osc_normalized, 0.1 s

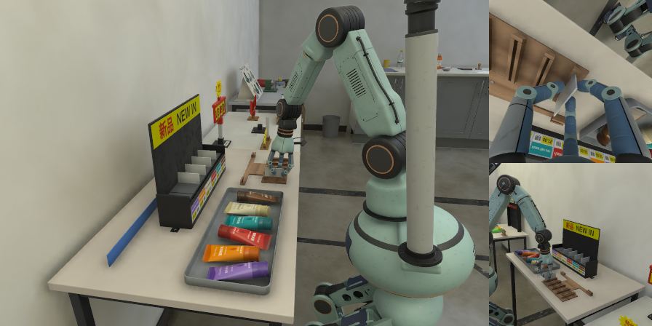R 339 -209 49, 11 2 -99, -21 98 -1, 23, tips 0 -20 146, 17 9 147, -17 10 147. Base. Camera 29 900 567, 35 -85 -39, -93 -38 -1

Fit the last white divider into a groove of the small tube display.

[0.000, 0.000, 0.000, 0.000, 0.000, 0.000, 0.82, 0.000, 0.012, 0.003, -0.016, -0.009, 0.000, 0.016, -0.009, 0.000, 0.000, 0.000, 0.000]
